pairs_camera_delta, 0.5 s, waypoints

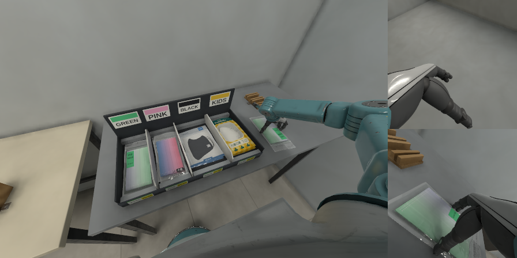R 430 2 721, 4 66 75, 97 -20 12, 96, tips 15 -10 124, 21 103 125, 4 104 125. L -332 -103 -173, 19 -87 46, 96 25 9, 96, tips 15 12 123, 21 -106 124, 4 -106 125. Base. Head -20 48. Camera 555, 0 -67 -74

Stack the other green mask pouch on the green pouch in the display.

R: position x=+0 y=+1 z=+0 grip=-30 thumb thumb_x=+0 thumb_y=+18 thumb_z=+1 index index_x=+0 index_y=-18 index_z=+0 middle middle_x=+0 middle_y=-17 middle_z=+0 | L: position x=+0 y=+0 z=+0 middle middle_x=+0 middle_y=+0 middle_z=+0 | base forward=+0 left=+0 turn_left=+0.0 | head pan=+0.1 tilt=+0.1
